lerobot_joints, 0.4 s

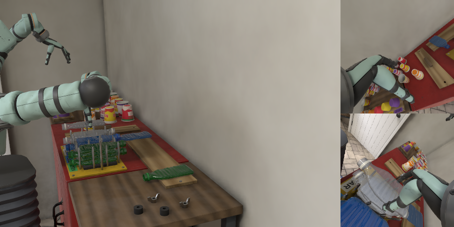R joints 98 65 -76 120 -93 57 161, 417 -49 121, 0 0 -100, 20 98 0, 46, tips 13 -1 105, 12 77 105, 6 38 53. L joints 116 92 -56 120 141 -118 98, 398 250 341, 0 0 -100, -100 0 0, 81, tips 13 10 103, 18 -89 104, 3 -90 105. Torso joints 222. Base. Camera -54 -1397 506, 52 82 -25, 84 -54 -2
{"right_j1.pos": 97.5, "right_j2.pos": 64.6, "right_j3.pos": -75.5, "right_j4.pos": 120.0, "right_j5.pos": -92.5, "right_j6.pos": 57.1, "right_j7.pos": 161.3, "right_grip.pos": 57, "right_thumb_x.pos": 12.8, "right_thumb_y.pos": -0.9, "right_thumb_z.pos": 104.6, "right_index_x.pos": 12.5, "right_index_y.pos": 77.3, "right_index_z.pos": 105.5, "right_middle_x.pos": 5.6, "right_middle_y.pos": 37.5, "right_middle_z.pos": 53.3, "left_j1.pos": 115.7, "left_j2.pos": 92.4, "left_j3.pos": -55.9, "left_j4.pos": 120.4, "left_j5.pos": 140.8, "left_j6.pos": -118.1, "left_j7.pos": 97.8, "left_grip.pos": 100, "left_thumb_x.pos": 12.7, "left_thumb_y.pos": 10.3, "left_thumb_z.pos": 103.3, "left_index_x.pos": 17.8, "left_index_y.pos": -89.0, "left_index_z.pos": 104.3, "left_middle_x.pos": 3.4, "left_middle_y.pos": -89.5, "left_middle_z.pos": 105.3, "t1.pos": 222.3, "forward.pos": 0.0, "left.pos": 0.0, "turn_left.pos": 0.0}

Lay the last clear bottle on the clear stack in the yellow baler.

{"right_j1.pos": 95.8, "right_j2.pos": 64.1, "right_j3.pos": -76.7, "right_j4.pos": 120.5, "right_j5.pos": -95.1, "right_j6.pos": 55.3, "right_j7.pos": 163.3, "right_grip.pos": 38, "right_thumb_x.pos": 12.9, "right_thumb_y.pos": 8.0, "right_thumb_z.pos": 105.3, "right_index_x.pos": 12.8, "right_index_y.pos": 68.1, "right_index_z.pos": 106.0, "right_middle_x.pos": 5.6, "right_middle_y.pos": 37.5, "right_middle_z.pos": 53.2, "left_j1.pos": 115.7, "left_j2.pos": 92.4, "left_j3.pos": -55.9, "left_j4.pos": 120.4, "left_j5.pos": 140.8, "left_j6.pos": -118.1, "left_j7.pos": 97.8, "left_grip.pos": 100, "left_thumb_x.pos": 12.7, "left_thumb_y.pos": 10.3, "left_thumb_z.pos": 103.3, "left_index_x.pos": 17.8, "left_index_y.pos": -89.0, "left_index_z.pos": 104.3, "left_middle_x.pos": 3.4, "left_middle_y.pos": -89.5, "left_middle_z.pos": 105.3, "t1.pos": 222.3, "forward.pos": 0.0, "left.pos": -0.2, "turn_left.pos": 0.0}
